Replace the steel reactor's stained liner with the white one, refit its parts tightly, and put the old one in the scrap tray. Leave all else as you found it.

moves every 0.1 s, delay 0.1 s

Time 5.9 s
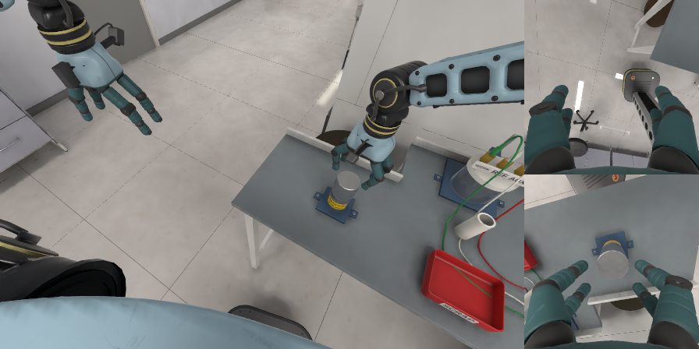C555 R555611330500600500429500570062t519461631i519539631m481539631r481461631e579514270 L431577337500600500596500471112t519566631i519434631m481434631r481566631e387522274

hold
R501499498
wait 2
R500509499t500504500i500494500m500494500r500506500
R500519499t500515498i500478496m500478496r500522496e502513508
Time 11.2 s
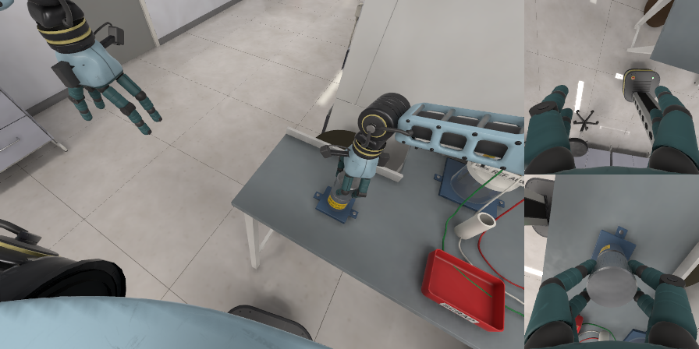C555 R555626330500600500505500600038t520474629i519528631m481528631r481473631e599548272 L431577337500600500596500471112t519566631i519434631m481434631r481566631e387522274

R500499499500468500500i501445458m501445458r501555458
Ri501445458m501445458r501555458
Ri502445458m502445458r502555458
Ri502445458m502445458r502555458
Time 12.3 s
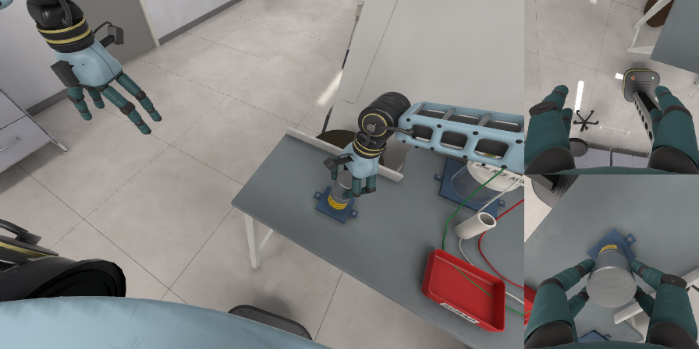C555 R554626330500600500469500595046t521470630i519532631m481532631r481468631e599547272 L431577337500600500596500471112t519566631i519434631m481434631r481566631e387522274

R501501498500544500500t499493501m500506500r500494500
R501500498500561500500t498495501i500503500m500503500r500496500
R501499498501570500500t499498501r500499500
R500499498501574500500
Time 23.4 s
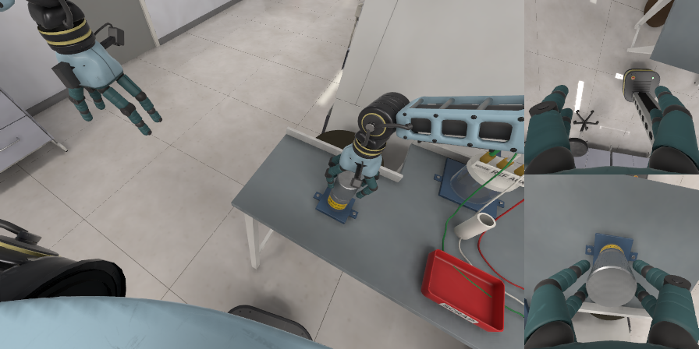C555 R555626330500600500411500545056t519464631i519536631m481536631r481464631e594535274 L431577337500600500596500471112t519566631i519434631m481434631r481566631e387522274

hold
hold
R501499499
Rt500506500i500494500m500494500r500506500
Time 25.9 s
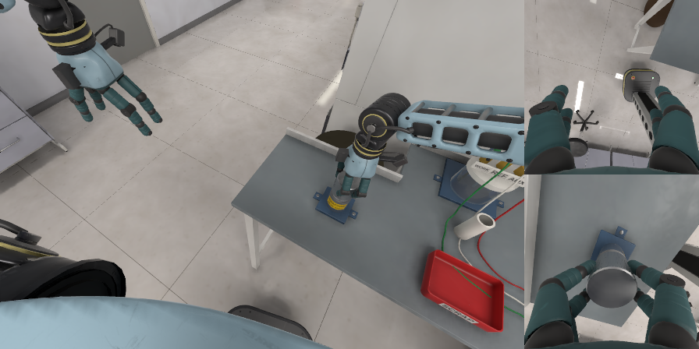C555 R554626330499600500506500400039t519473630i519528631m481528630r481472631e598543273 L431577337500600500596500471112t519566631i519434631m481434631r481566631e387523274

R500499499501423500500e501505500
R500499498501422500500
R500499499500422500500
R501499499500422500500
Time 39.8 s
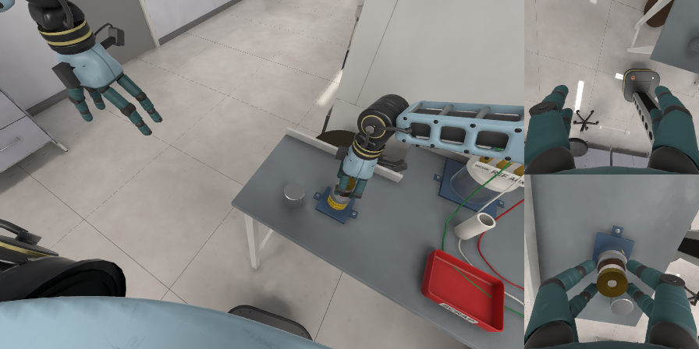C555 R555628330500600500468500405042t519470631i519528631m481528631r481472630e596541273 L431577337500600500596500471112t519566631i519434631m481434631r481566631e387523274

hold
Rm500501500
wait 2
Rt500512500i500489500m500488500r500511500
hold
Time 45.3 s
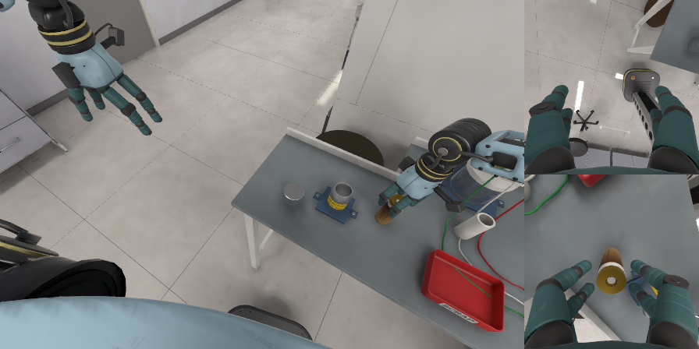C555 R586630319500600500410500457052t518466631i519534631m481533631r481466631e615543255 L431577337500600500596500471112t519566631i519434631m481434631r481566631e387522274

R524478494500521500500r500501500
R536489492499522500500
R546495490500524500500
R552497489500525500500
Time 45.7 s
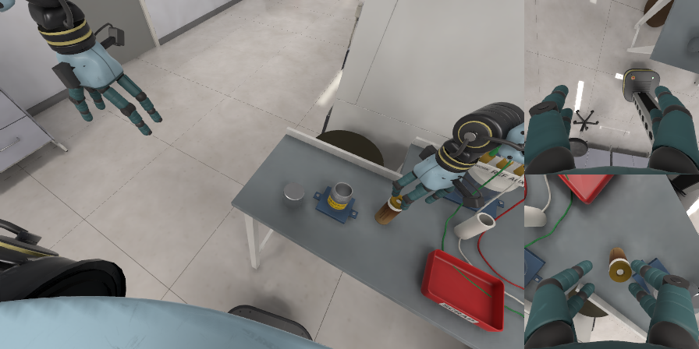C555 R592621318500600500403500478050t518467631i519533631m481533631r481467631e618541250 L431577338500600500596500471112t519566631i519434631m481434631r481566631e387523275

R555498488500526500500
R556498488500526500500
R556498487500526499500
R556498487500526499500
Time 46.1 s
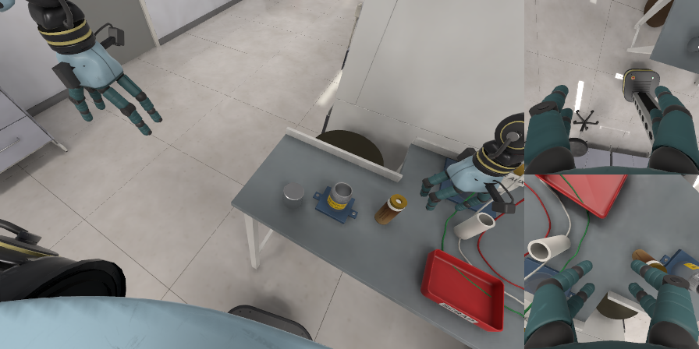C555 R608620315499600500400499505050t518467631i519533631m481533631r481467631e621542242 L431577338500600500596500471112t519566631i519434631m481434631r481566631e387523275

R555498487500526499500
R552498488500525500500
R548499489500524500500
R539503491500521499500
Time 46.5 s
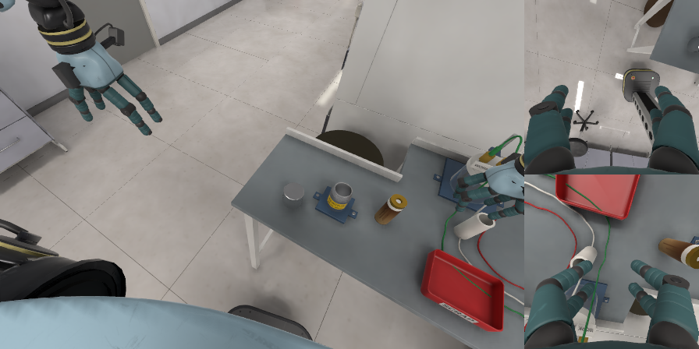C555 R625620311499600500405499532050t518467631i519533631m481533631r481467631e623544237 L431577338500600500596500471112t519566631i519434631m481434631r481566631e387523275

R530508493499519499500
R520515495500517499500
R512520497500515499500
R506517498
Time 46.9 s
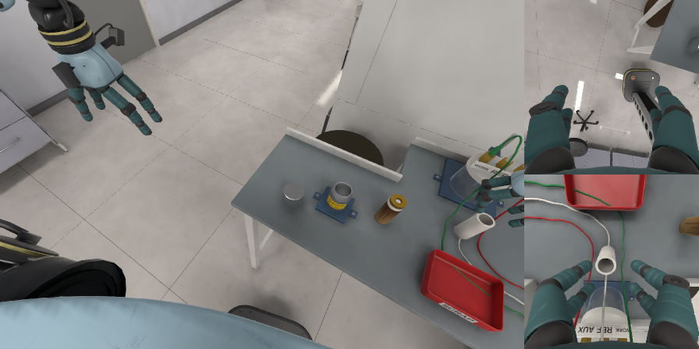C555 R637623309499600500416500554050t518467631i519533631m481533631r481467631e623546237 L431577338500600500596500471112t519566631i519434631m481434631r481566631e387523275

R502510499500506500500
hold
hold
hold
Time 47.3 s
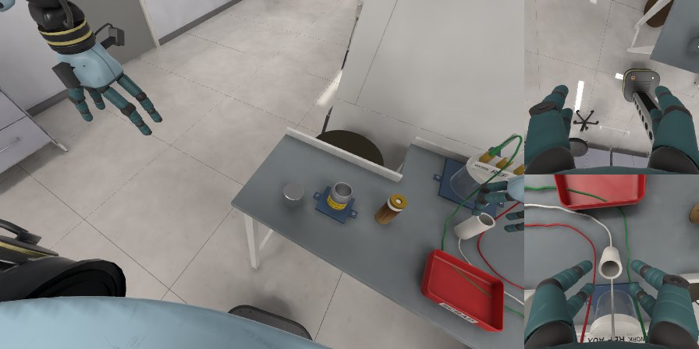C555 R638626309500600500420500560050t518467631i519533631m481533631r481467631e623547237 L431577338500600500596500471112t519566631i519434631m481434631r481566631e387523275

hold
hold
R499500499
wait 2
R499507499t500503500i500495500m500495500r500505500
R500514498t500513498i500480496m500480496r500520496
R500520498500500499500t500506500i500491499m500491499r500509499
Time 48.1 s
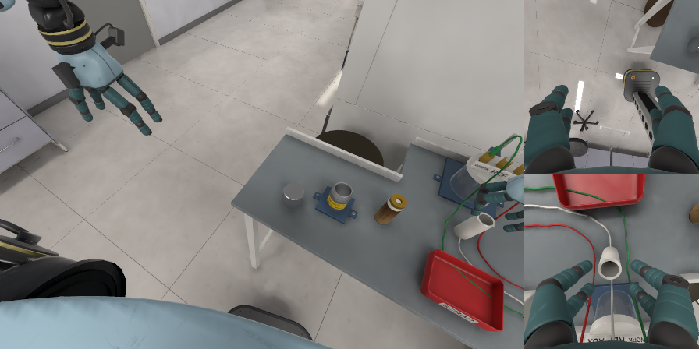C555 R637627309499600500420500560049t518467631i519533631m481532631r481468631e623547238 L431577338500600500596500471112t519566631i519434631m481434631r481566631e387523275

R501521498t500498501i500503501m500503501r500497501
R500515498
R500509498
hold
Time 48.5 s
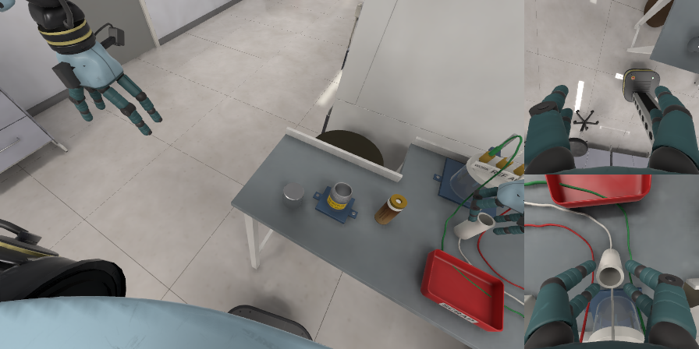C555 R638633309500600500420500560040t518471631i519527631m481527631r481473631e623549239 L431577338500600500596500471112t519566631i519434631m481434631r481566631e387523275

Rm500502500
hold
hold
Rt500512500i500488500m500488500r500513500
hold
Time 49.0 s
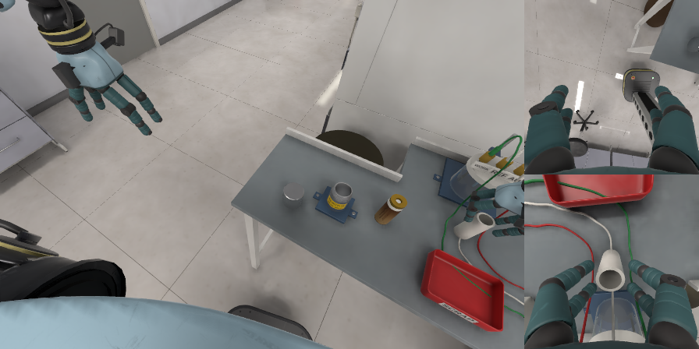C555 R638634309500600500420500560045t518469631i519530631m481530631r481470632e623550239 L431577338500600500596500471112t519566631i519434631m481434631r481566631e387523275

Rt500513500i500487500m500488500r500513500
Rt500504499i500495499m500495499r500506498
Rt500514495i500480492m500479492r500521491
Rt500523488i500466481m500465481r500535480
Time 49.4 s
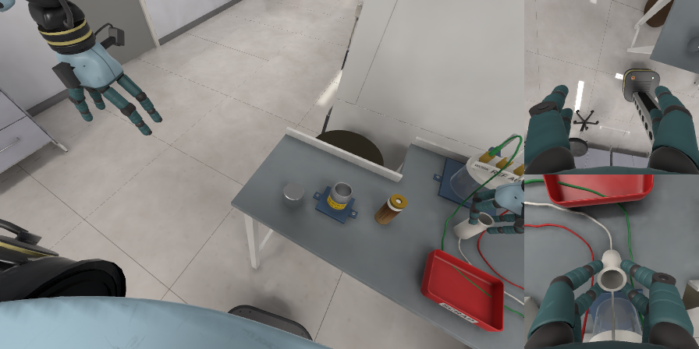C555 R638634309500600500420500560022t518481632i519520632m481520632r481481632e623550239 L431577338500600500596500471112t519566631i519434631m481434631r481566631e387523275

Rt500527485i500460474m500461474r500539474
Rm500463475
R500493499500498500500t499523488m500464476
R500483499500494500500i500462475m500466477r500536476
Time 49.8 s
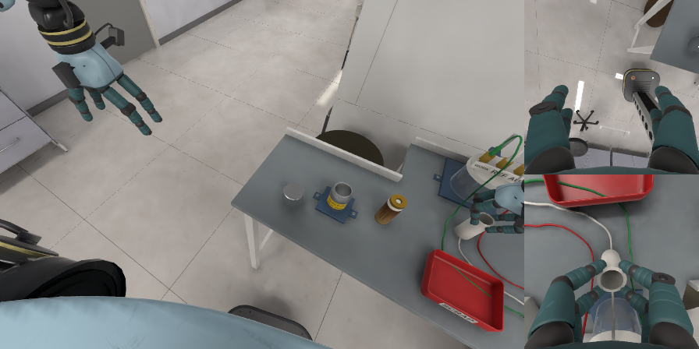C555 R638634309500600500420500560015t520486629i519517630m481514629r481486630e623550239 L431577338500600500596500471112t519566631i519434631m481434631r481566631e387523275

R498468500500489500500
R494453501500485500500
R487447502500482500500
R480451503500482500500
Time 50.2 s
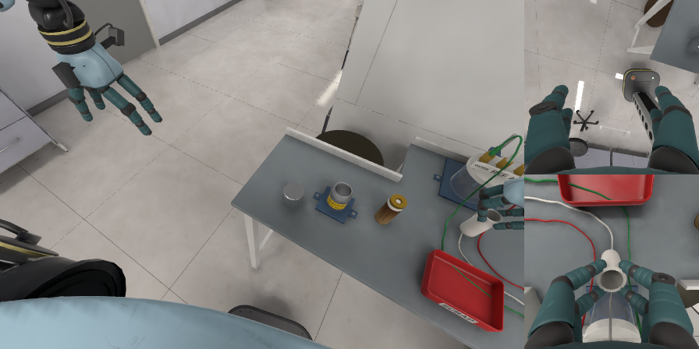C555 R637627309500600500415500553015t520486629i519517630m481514629r481486630e623548237 L431577337500600500596500471112t519566631i519434631m481434631r481566631e387523274

R472461505500481500500
R464470508500480500500
R454476511500477500500e495486511
R443478514500476500500e493485516
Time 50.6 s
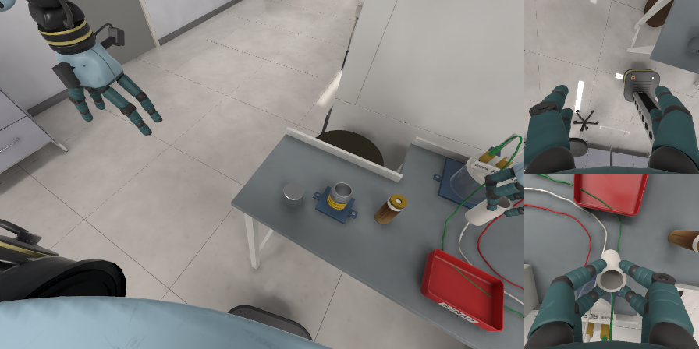C555 R630613311501600500406501534015t520486629i519517630m481514629r481486630e623544235 L431577338500600500596500471112t519566631i519434631m481434631r481566631e387522275

R435479515499475500500
R430480515499475501500
R429480516500474501500
R428480516500474501500
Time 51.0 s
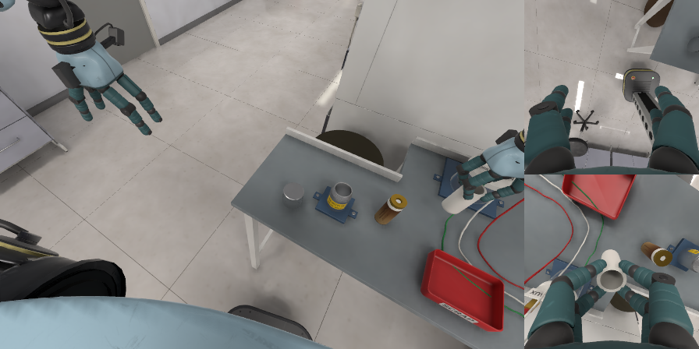C555 R612607315501600500400501509015t520486629i519517630m481514629r481486630e621539240 L431577338500600500596500471112t519566631i519434631m481434631r481566631e387522275

R429480517500474501500t497522489i501462475m501466478r501536477
R428479516500474501500i501462475m501466478r501536477
R428480516500474501500i501462475m501466478r501536477
R428480516500475501500i501462475m501466478r501535477e471486537
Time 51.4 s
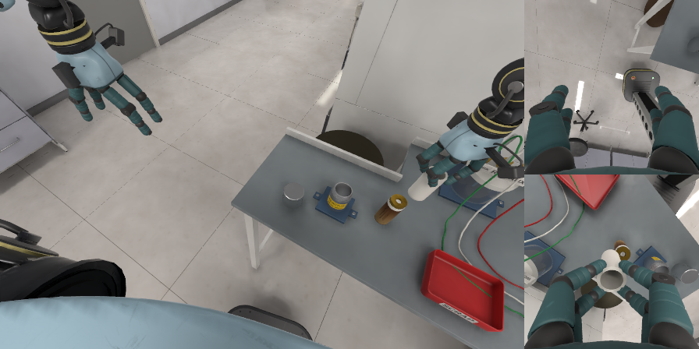C555 R590601321501600500402501481015t520486629i519517630m481514629r481486630e616536250 L431577337500600500596500471112t519566631i519434631m481434631r481566631e387522274

R432481516500475501500i501462475m501466478r501535477
R439483514500476501500i501462475m501466478r501535477
R448490512500477500500i501462474m502466478r501535477
R457498509500479501500i502462474m502466478r502535477
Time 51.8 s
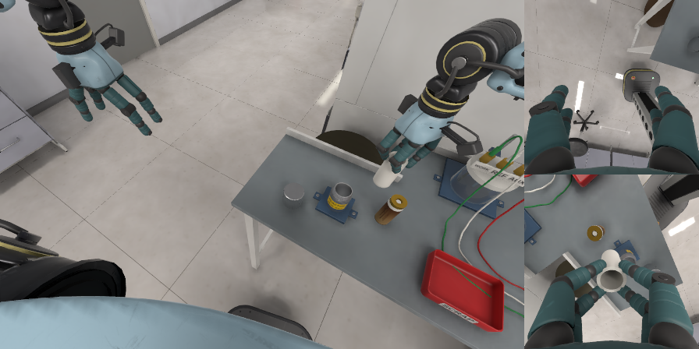C555 R569595326501600500411500455015t520486629i519517630m481514629r481486630e607532261 L431577337500600500596500471112t519566631i519434631m481434631r481566631e387522274

R467512507501480501500i502462474m502466478r502535477
R475529505501479501500i502462475m502466478r502536477
R483540503501481500500i502462475m502466478r502536477
R490541501500483500500i502462474m502466478r502536477
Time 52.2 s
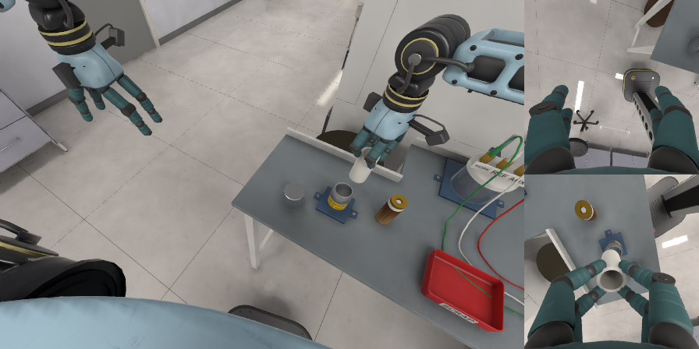C555 R556599329500600500425500434015t520486629i519517630m481514629r481486630e600534269 L431577337500600500596500471112t519566631i519434631m481434631r481566631e387523274

R496532499500488500500i502462474m502466478r502535477
Ri502462474m502466478r502536477
Ri502462474m502466478r502536477
Ri502462474m502466478r502536477
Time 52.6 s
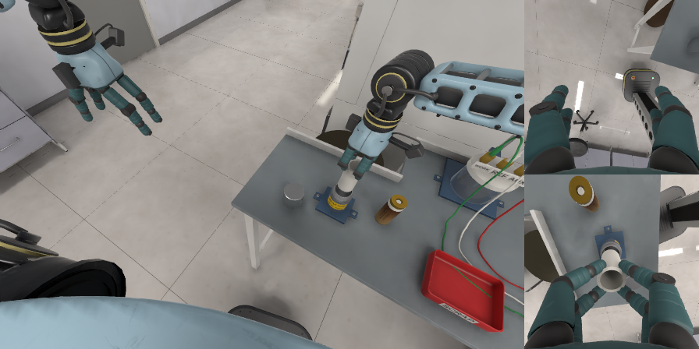C555 R554609330501600499434500425015t520486629i519517630m481514629r481486630e599538270 L431577337500600500596500471112t519566631i519434631m481434631r481566631e387523274

Ri502462474m502466478r502536477
Ri502462474m502466478r502536477
Ri502462474m502466478r502536477
Ri502462474m502466478r502536477
Ri502462474m502466478r502536477
R502499498i502462474m502466478r502536477
Ri502462474m502466478r502536477
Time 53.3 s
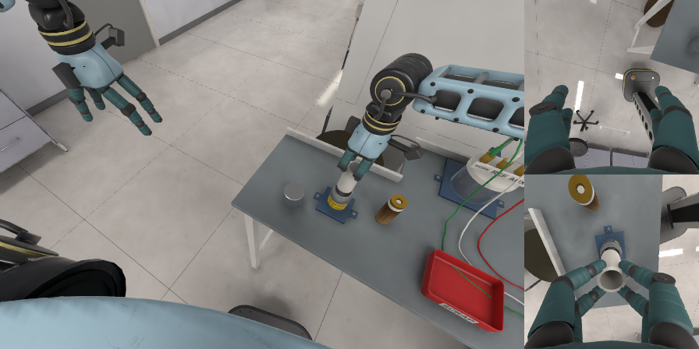C555 R554609330501600500434500425015t520486629i519517630m481514629r481486630e600538270 L431577337500600500596500471112t519566631i519434631m481434631r481566631e387523274

Ri502462474m503466478r503535477
Ri502462474m503466478r503535477
Ri503462474m503466478r503536477
Ri503462474m503466478r503536477
Ri503462474m503466478r503535477
R501501498i503461474m503466478r503535477
R501505498i503461473m503466478r503535477
R500511498i503461473m503466478r503535477
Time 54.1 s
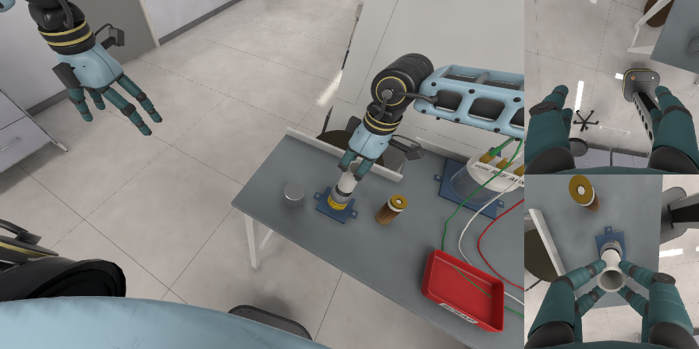C555 R554609330501600500434500425015t520486629i519517630m481514629r481486630e600538270 L431577337500600500596500471112t519566631i519434631m481434631r481566631e387523274

R500515498t497522489i503461473m503466478r503536477
R500517499i503461473m503466478r503536477
R501522499i503461473m503466478r503535477
R501527500i503461473m503466478r503535477
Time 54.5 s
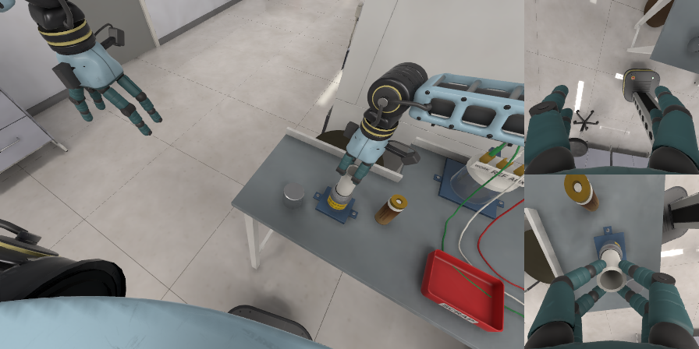C555 R554613329501600500434500425015t520486629i519517630m481514629r481486630e600540271 L431577337500600500596500471112t519566631i519434631m481434631r481566631e387523274

R502537500t499523487i500463476m500466477r500536476
R503544501e495519507
R503544501e496517505
R504543501e496518505
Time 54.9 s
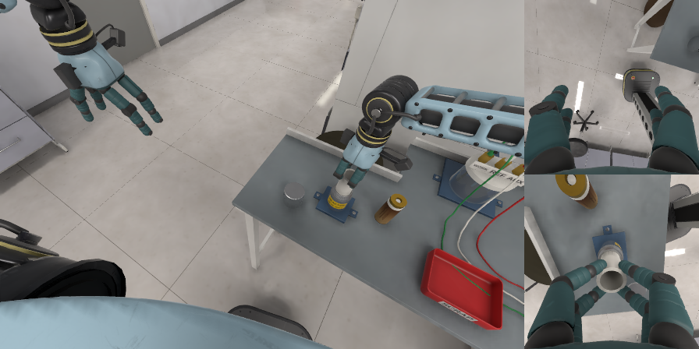C555 R554619331501600500434501425013t521487628i519517630m481513629r481486629e600543274 L431577338500600500596500471112t519566631i519434631m481434631r481566631e388523276

R503538500e496517505
R503533499e497515504
R502526499e497510503
hold
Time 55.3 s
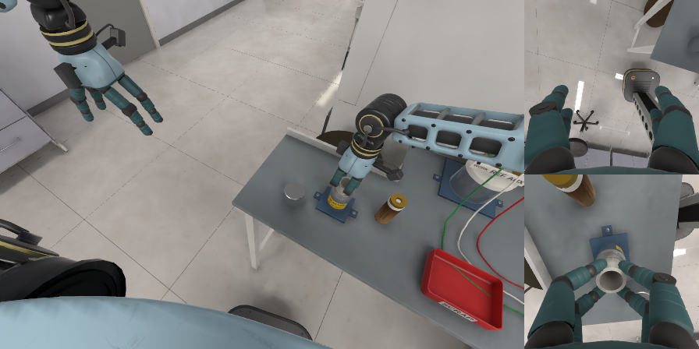C555 R555628331501600500434500425013t521487628i519516629m481513628r481486629e598547275 L431577338500600500596500471112t519566631i519434631m481434631r481566631e388523276

hold
hold
hold
R502513500
R502515500
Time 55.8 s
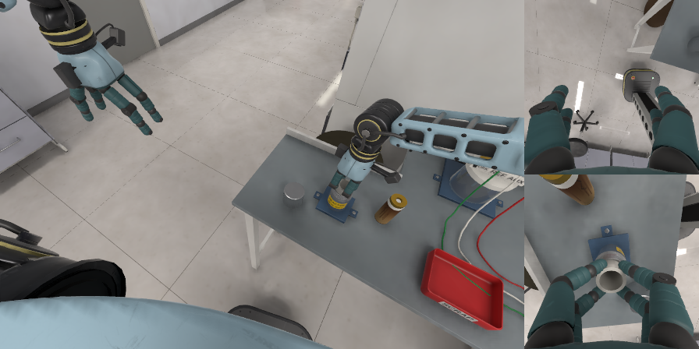C555 R554630331501600500434500425013t521487628i519516629m481513628r481486629e598547275 L431577338500600500596500471112t519566631i519434631m481434631r481566631e388522276

hold
hold
hold
R502507499t498521489i500464478m500468480r500535477
R502501499t498514494i500474487m500478489r500525487
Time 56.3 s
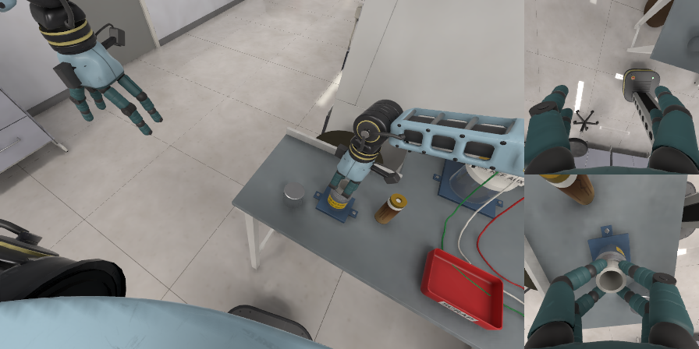C555 R555630331501600500434500425013t521487628i519516629m481512628r481486629e598548275 L431577338500600500596500471112t519566631i519434631m481434631r481566631e388523276

R502500500t498496500i500496498m500501499r500501498
R502498499t498483503i500514502m500518503r500484502
R502489499501496501500t498480503i500516502m500520503r500480502
R503479498501492501500t498481502i500517502m500521502r500479502
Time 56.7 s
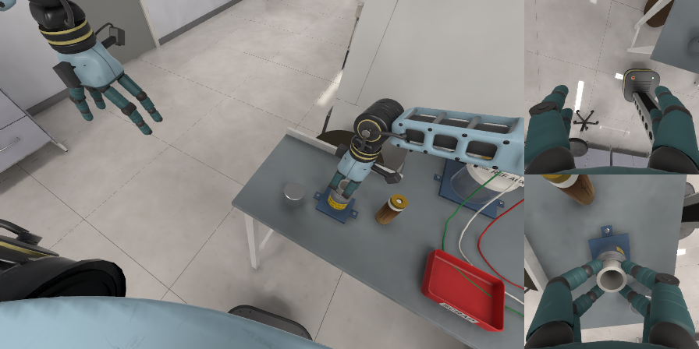C555 R554630330501600499434500425029t520477630i519523630m481521630r481480630e598547274 L431577338500600500596500471112t519566631i519434631m481434631r481566631e388522275

R509471495501488501500t498493500i500508500m500510500r500490500
R519471491501485501500t499500500i500502500m500503500r500498500
R535477486500482500500m500499500
R550484482500479500500m500498500
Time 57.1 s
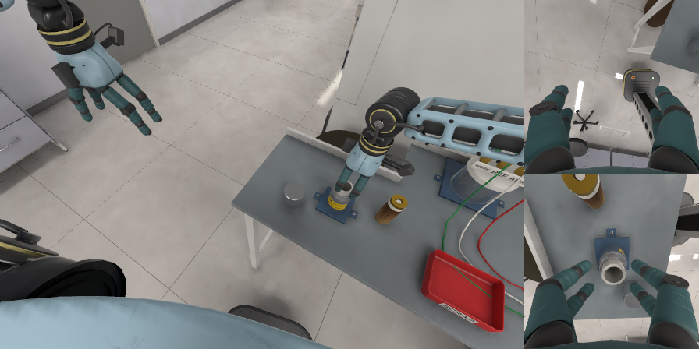C555 R557622329500600501444500417051t518466631i519534631m481534631r481466631e601544271 L431577337500600500596500471112t519566631i519434631m481434631r481566631e387523274

R561489478500477500500i500499500
R565491476500477500500
R559494478500478500500
R547499481499481500500
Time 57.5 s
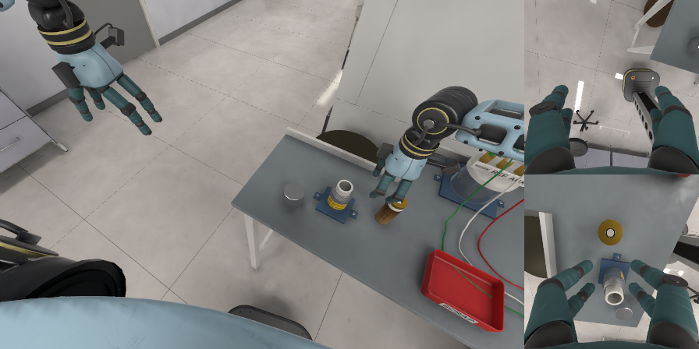C555 R575618323499600501466501406049t518467631i519533631m481533631r481467631e611542260 L431577337500600500596500471112t519566631i519434631m481434631r481566631e387523274

R532508487499484499500
R519515492499487499500
R509515496
R504510498
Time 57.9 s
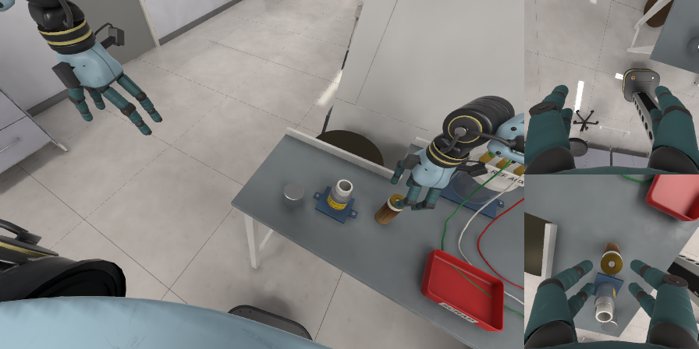C555 R586621319499600500483500401049t518467631i519533631m481533631r481467631e617545252 L431577338500600500596500471112t519566631i519434631m481434631r481566631e387523275

hold
hold
hold
hold
hold
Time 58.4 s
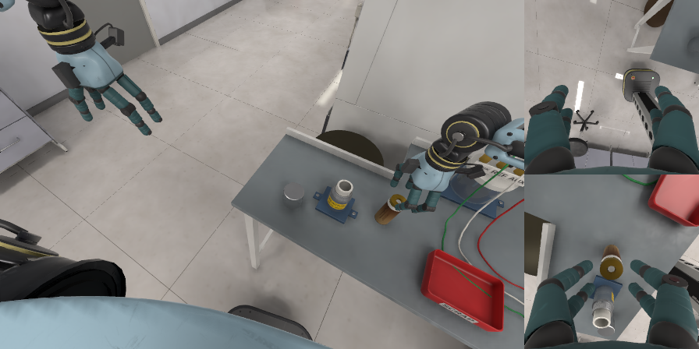C555 R586622319500600500485500401049t518467631i519533631m481533631r481467631e617545252 L431577338500600500596500471112t519566631i519434631m481434631r481566631e387523274

hold
R499500499
hold
hold
R500500499
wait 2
R500508499t500504499i500495499m500495499r500505499e498499503
R500517499t500512497i500482496m500482496r500518496
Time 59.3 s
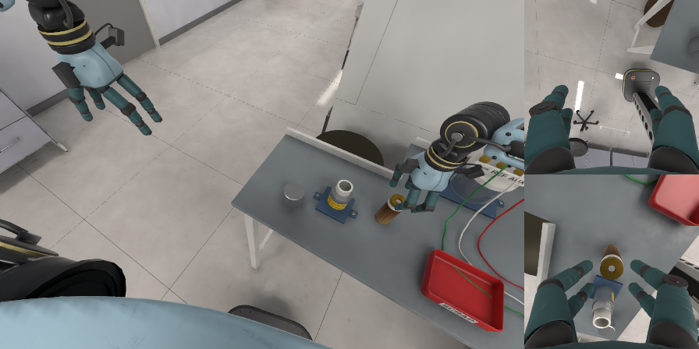C555 R586622319500600500484500401049t518467631i519533631m481533631r481467631e617545252 L431577338500600500596500471112t519566631i519434631m481434631r481566631e387523274

R500523499t500506499i500491499m500491499r500509499
R500524499t500497501i500503501m500503501r500497501
R500518499t500494502
hold
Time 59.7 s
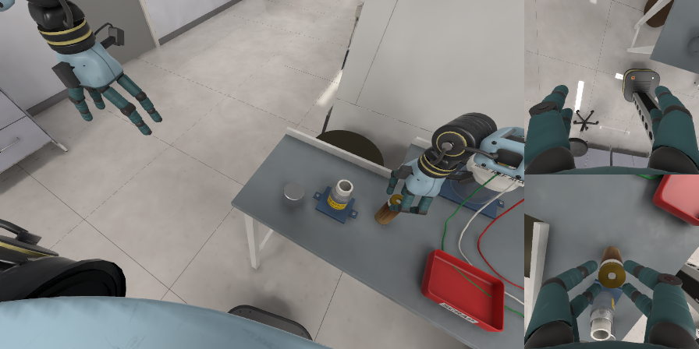C555 R586629319500600500484500401037t518472631i519525630m481525630r481475630e616546254 L431577338500600500596500471112t519566631i519434631m481434631r481566631e387522274

hold
hold
hold
Rt500506500i500494500m500494500r500506500
Rt500513500i500488500m500488500r500512500
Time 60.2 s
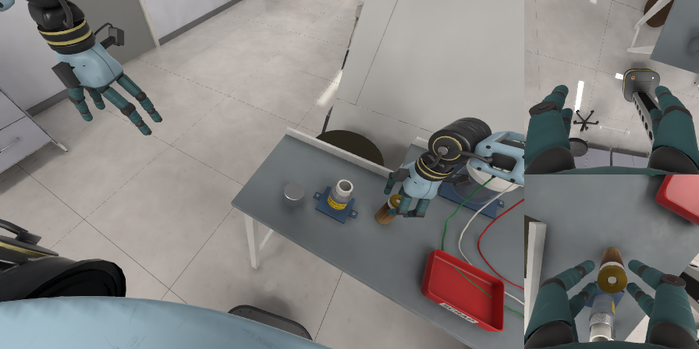C555 R586631319500600500484500401044t518470631i519530631m481530631r481470631e616547254 L431577337500600500596500471112t519566631i519434631m481434631r481566631e387522274

Rt500513500i500488500m500488500r500512500
Ri500488500m500488500r500512500
Rt500504498i500493498m500493498r500507498
Rt500509496i500486494m500487495r500513495
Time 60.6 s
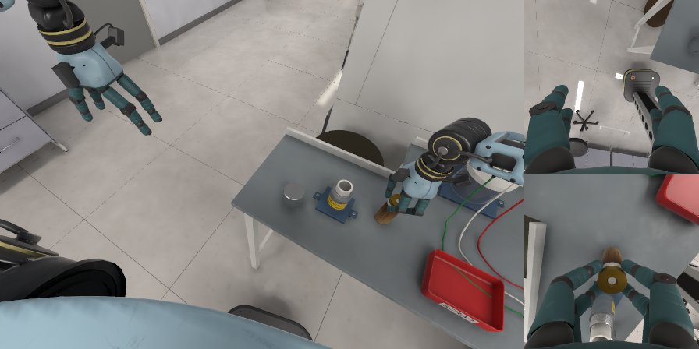C555 R586631319500600500484500401022t518482632i519520632m481519631r481481631e616547254 L431577337500600500596500471112t519566631i519434631m481434631r481566631e387522274

Rt500513494i500481491m500482492r500517492
R500494499t500512495m500484492
R500488498i500483493m500484493
R500481498
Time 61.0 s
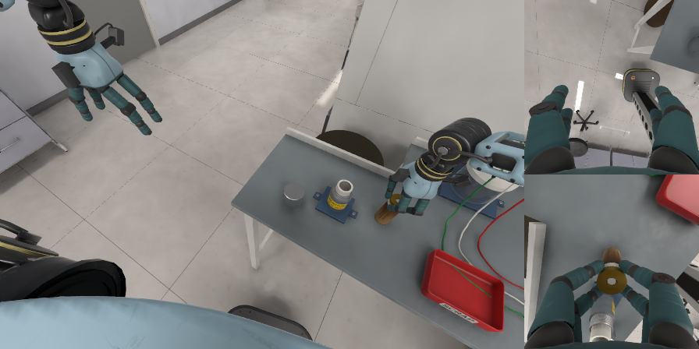C555 R586631319500600500484500401018t519483630i519517630m481517630r481484630e616547254 L431577337500600500596500471112t519566631i519434631m481434631r481566631e387522274

R500478498
R500482499
R500489499t499512495i500481491m500482492r500518492
Rt499514494i500478489m500479490r500521490
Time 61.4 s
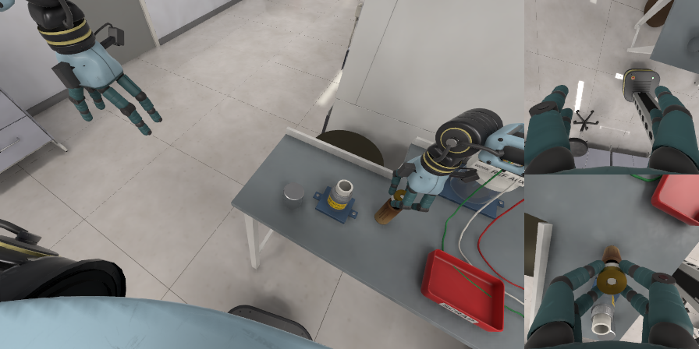C555 R586625319500600500484500401018t519483630i519517630m481517630r481484630e616545253 L431577337500600500596500471112t519566631i519434631m481434631r481566631e387522274

Rt499516493i500475487m500477488r500523488
Ri500476488
Rm500477489
R499498499500499500500
R491497502500496500500
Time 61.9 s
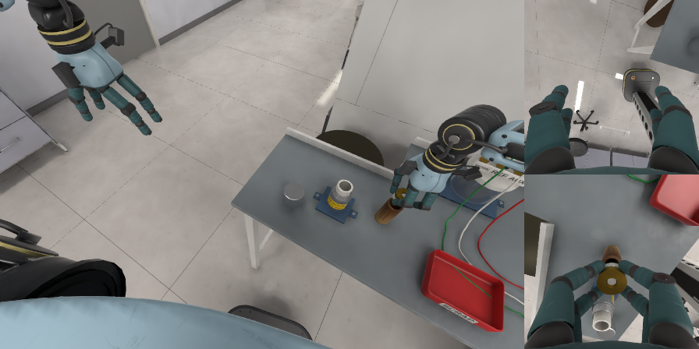C555 R586624319500600500484500401017t519484630i519517630m481516630r481485630e616545253 L431577337500600500596500471112t519566631i519434631m481434631r481566631e387522274

R480495506500493500500
R464492511501487500500
R450489516501482500500
R441487519501479500500
